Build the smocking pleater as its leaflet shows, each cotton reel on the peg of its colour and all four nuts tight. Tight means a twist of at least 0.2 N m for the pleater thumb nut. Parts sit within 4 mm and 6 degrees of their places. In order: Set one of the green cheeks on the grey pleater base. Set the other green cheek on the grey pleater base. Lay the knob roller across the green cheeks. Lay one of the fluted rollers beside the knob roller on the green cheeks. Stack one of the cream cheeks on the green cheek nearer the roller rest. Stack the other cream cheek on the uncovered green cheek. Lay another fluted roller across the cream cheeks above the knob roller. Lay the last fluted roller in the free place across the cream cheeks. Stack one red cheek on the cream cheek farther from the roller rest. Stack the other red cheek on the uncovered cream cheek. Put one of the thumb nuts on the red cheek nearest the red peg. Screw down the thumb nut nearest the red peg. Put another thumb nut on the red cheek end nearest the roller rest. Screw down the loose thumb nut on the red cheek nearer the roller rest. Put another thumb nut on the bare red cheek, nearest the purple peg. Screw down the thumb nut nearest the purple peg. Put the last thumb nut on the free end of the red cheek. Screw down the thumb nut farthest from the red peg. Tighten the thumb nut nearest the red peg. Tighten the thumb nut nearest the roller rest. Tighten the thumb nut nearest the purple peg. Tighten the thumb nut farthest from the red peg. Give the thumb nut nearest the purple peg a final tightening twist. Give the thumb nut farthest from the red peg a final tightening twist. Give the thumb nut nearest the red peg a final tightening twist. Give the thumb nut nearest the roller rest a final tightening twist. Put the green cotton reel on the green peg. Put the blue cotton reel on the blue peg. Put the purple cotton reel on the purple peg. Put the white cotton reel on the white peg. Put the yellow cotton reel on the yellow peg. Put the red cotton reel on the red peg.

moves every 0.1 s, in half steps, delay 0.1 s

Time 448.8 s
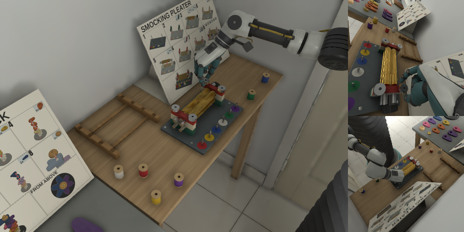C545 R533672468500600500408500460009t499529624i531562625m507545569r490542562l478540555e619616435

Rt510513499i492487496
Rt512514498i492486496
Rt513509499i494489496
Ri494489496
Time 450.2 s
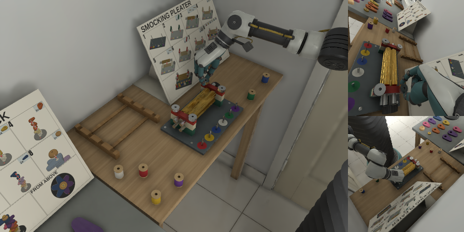C545 R533672467500600500408500460004t502533624i527559626m507545569r490542562l478540555e619616435

Rt499495500i502505500
Rt503493500i497506500
Rt509493500i491506500
Rt513495500i488505500
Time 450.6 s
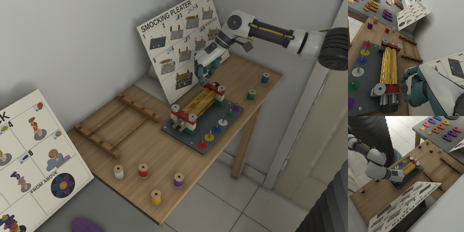C545 R533672468500600500408500460013t503527624i527564625m507545569r490542562l478540555e619616435

Rt499500500i501500500
Rt500501500i499501500m500499502r500499501
Rt504500501i496502500m499499504r500498504l500500502
Rm499499504
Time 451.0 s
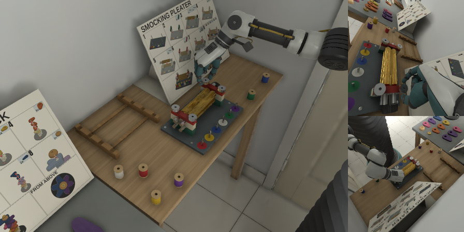C545 R533672467500600500408500460016t508525624i522567625m507544570r490541562l478540556e619616435

Rt506497500i496504500m500499503
Rt502497500i498503500r500500501l500500501
hold
Ri499501500
Rl500499501
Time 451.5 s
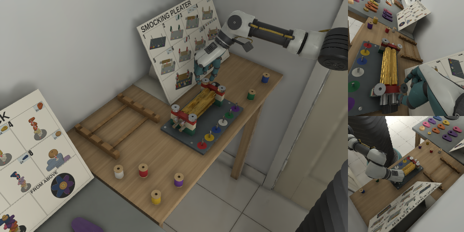C545 R533672467500600500408500460021t515521624i515572625m507543574r490540566l478540558e619616435

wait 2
R503482497l501500501
R503466494
R500448480l501500501
R498442463
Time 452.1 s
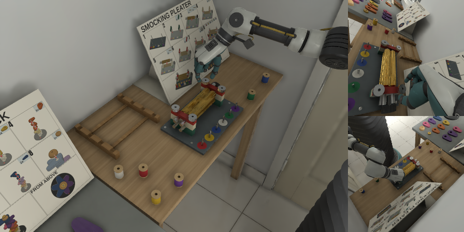C545 R533668467500600500408500460021t515521624i515572625m507543574r490540566l479539559e621616436

R496444445
R495454432
R495466435
R495476449
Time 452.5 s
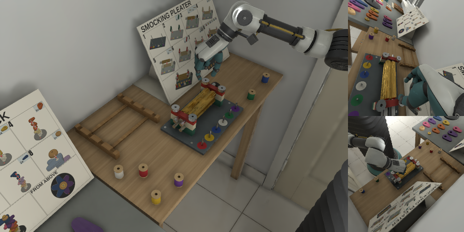C545 R532659456500600500408500460021t515521624i515572625m507543574r490540566l479539560e625617436

R498486466
R499492476
R500494489
R500494494
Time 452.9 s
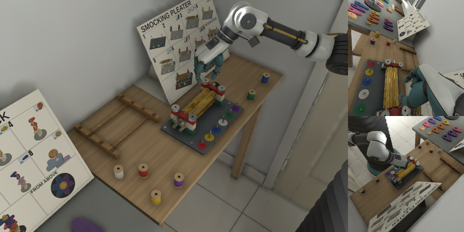C545 R531657450500600500408500460021t515521624i515572625m507543574r490540566l479539560e626620434

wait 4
Rt500499500i500502500
Rt500492502i501510502m499501510
Rt500480501i502521501m498514534
Rt500473499i506527499m498542547
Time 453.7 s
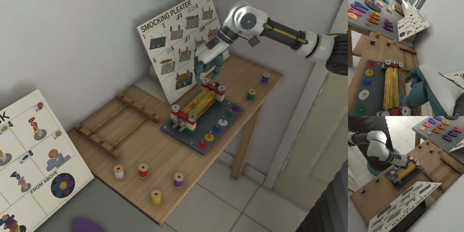C545 R531656450500600500408500460025t515519625i515576626m506543577r490540566l479539560e626620434

Rt500475497i505522497m500554538
Ri506513497m502546516
Rm502526502
Rm501512499
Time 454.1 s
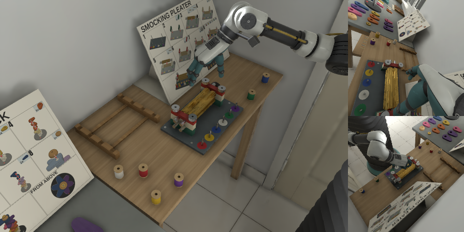C545 R531656450500600500408500460095t515489623i521604625m505595626r490540566l479539560e626620434

hold
R499496487501498501500t500511502i500483502m500488500
R492494472501492501500t500511501m500488500
R482498445500486500500t500514501i500486501m500488500
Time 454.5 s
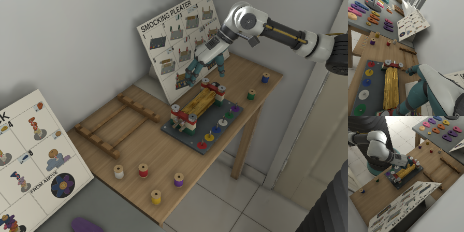C545 R531656449500600500409500460096t515490624i524602625m506603625r490540566l479539560e626620434

R471508416500478500500t500510500i500490500m500488500
R466522399500474500500t500511500i500490500m500488500
R464528398500474500500t500511500i500490500m500488500
R471530413500478500500t500511500i500489500m500488500
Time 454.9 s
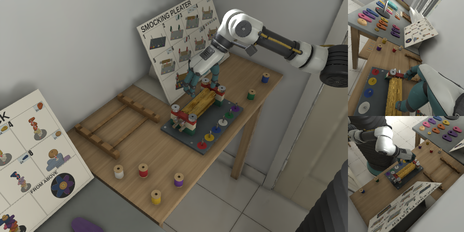C545 R526658435500600500415500448063t515506625i523583626m506586625r490540566l479539560e619625424

R479528436500484500500t500510500i500494500m500489500
R489524460500490500500t500509500i500494500m500495500
R496518479t500499500
R500510492t501505499i500494499m500496499r500500499l500500499
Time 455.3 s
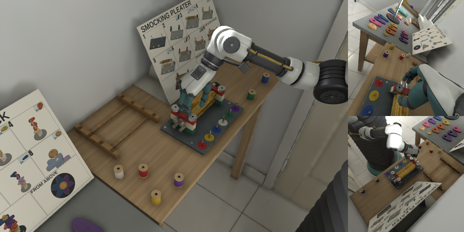C545 R521665422500600500422500438039t515519625i523573626m506573625r490540566l479539560e612628413

Rt500502499i500498499m500498499r499500500l500499500
Rt501510499i500496499m500496499r500500499l500500499
Rt500502500i500501500m500499500r500500501l500500501
Rt500506499i500498500m500497500r500500499l500500499
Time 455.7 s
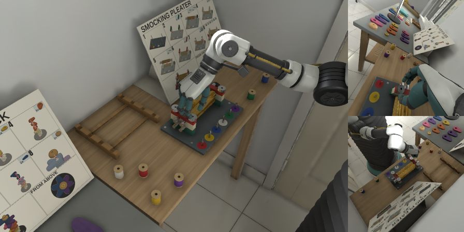C545 R520667421500600500422500438031t515523624i523568625m506570625r490540566l479539559e612628412

Rt499497501i500503501m500502501r500500501l500500501
Rm500502501
Ri500503500
R501498499t500499500
hold
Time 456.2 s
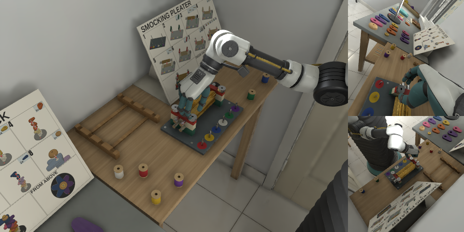C545 R520667421500600500422500438033t515523625i523570626m506571626r490540566l478539560e612628412

hold
hold
R501508499497500506500
R501522501494500508500
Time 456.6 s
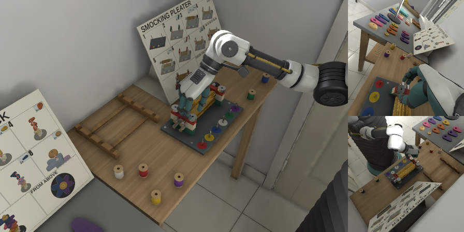C545 R520667421500600500422500438033t515523624i523571625m506571626r490540566l478539560e612628412

R503528503496500507500
R501520501
R503510497
hold
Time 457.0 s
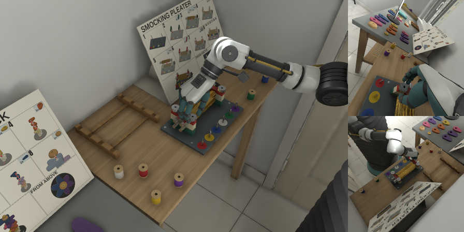C545 R520672422496600497422495438033t515523624i523571625m506571626r490540566l478539560e614629413

hold
R501496499t500506500i500495500m500494500
hold
Ri500495500m500494500
Rt500504500i500495500m500496500
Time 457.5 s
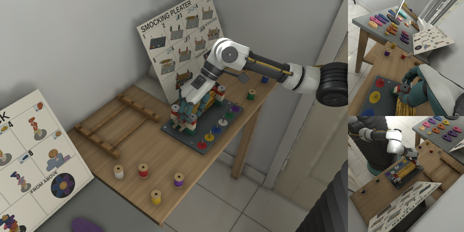C545 R520672421496600497422495438025t515527625i523567625m506567626r490540566l478539560e614629413

Rt501506498i500497499m500496498r500500499l500500499
Rt502519493i499492497m500491495r500500497l501500497
Rt503529488i498487495m499486493
Rt502526490m499487494r500500497l501501497
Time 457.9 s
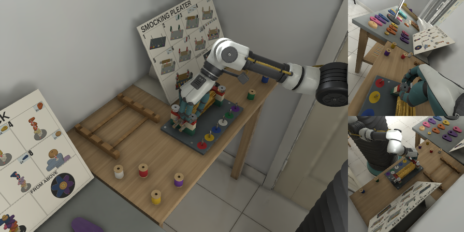C545 R520672422496600497422495438019t515531624i524565625m506564625r490540565l479539558e614629413

Rt503527489i498486495m499486494r500500497l501500497
Rr500500497l500500498
Rt503525490i498487496m500487495r500500497l500500498
Rt502524491m501488495r500500497l500500498
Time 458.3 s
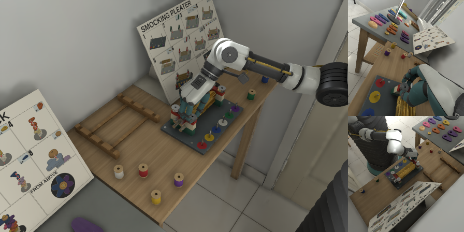C545 R520673422496600497422495438017t515531623i524565625m505563625r490540561l479540555e614629413

hold
Rt502522492i498489497m500489496r500501498l500501498
R501494496t502520493i498490497m500490496r500501498l500501498
Rt501519493
Rt501518494i499491497m500491496r499501499l500501499
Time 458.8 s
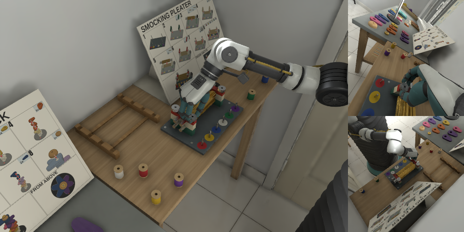C545 R520672422496600497422495438018t515531624i524565625m506564625r490541557l478541552e614629413

Rt501517494
Rr500501499l500501499
Rt501518494r500502499
R501494496500506500500t501520493i498491497
R501494496499518501500m500490496
R501494496499528501500t502521493
R501494496500532500500i498490497
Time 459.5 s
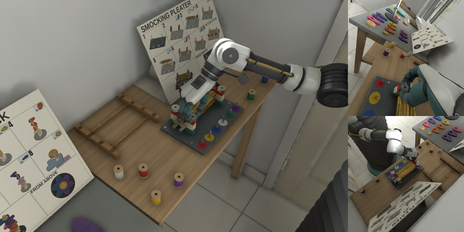C545 R520672421496600497419495442018t514531624i524564625m506564625r490543556l478542551e615630412

R501494496500532500500
R501494496500532500500
R503494497501534501500t506521493i499492498
R501494496501534501500
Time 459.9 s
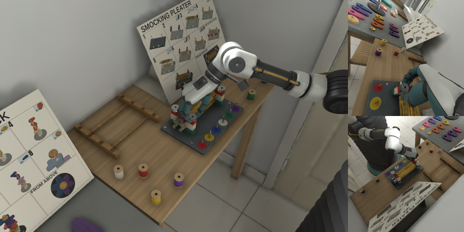C545 R520672421495600498408495461018t511530623i523563624m507564625r490543556l478542551e619633409

R501494496500530500500
R501494496500520500500t508520494i498493498
R501494496500514500500
R501494499500512500500t509518494i498494498m499490496
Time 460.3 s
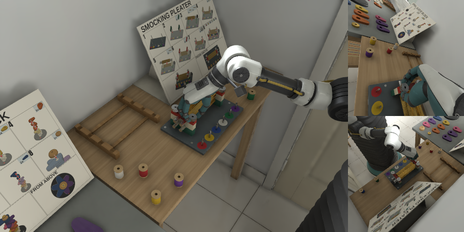C545 R520672421495600499402495479018t511530623i524563625m507565625r490543556l478542551e621636405

R501496499500496500500t510518494
hold
hold
hold
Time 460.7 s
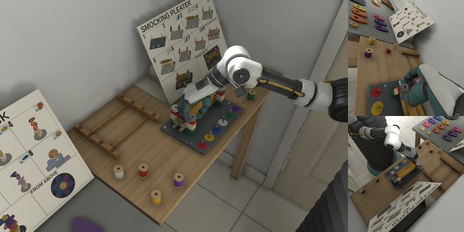C545 R520672421495600499402494479019t514530624i523564625m507565625r490543556l478542551e621636405

hold
Rt507526490i498489496m499487494
Rt508532486i498485495m499483492
R501496496500506500500t508533485
R501496496500516500500t508534485i498484494m499482492
R501496496500524500500m499481492
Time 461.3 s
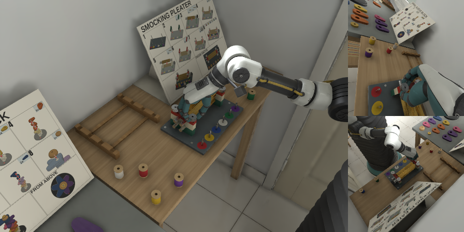C545 R520672421495600499402495480018t514531624i524563625m506564625r490543556l478542551e621636404

R501496496500528500500
R500496497501528501500
R500496497501528501500
R500496497500528500500t510534484m499481491
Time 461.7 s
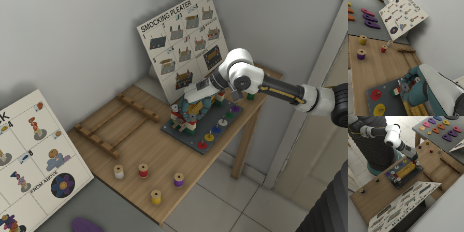C545 R520672421495600500400495497018t513531624i524563625m507564626r490543556l478542551e622637400

R500496497500530500500
R500496497500530500500
R500496497500528500500
R500496497500526500500
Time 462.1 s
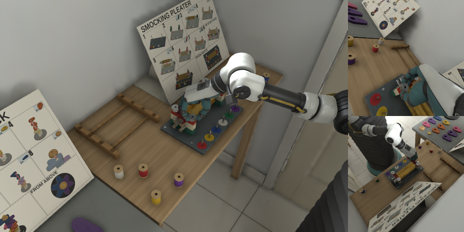C545 R520672421495600501401495516018t513531624i524563625m507565626r490543556l478542551e622638395

R500496497500520500500t512534484
R501496499500498500500
R501496499500490500500
hold
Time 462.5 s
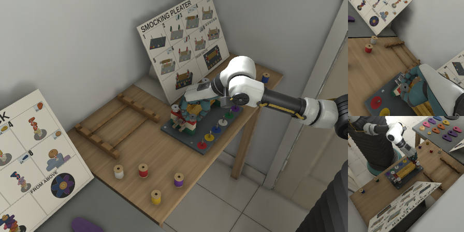C545 R520672421495600501403495526018t513531624i524562625m508565626r490543556l478542551e622639392

hold
Rt512535484m498480490
Rt510528489i497487496m498484493
Rt504511497i499495499m499494498
Rt500499500i500501500m500501500
Rt500497500i500503500m501503500
Rt501496500i500505500m501504500
